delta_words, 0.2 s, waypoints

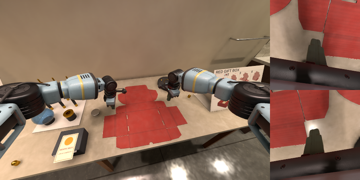R 255 507 461, 4 100 1, -24 0 97, 0. L -153 513 388, -5 100 -1, 9 -1 -100, 0. Base. Head 0 42. Camera 567, 0 67 74, 100 0 0

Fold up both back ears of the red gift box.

R right 0 open 1 L right 0 open 1 B500500500
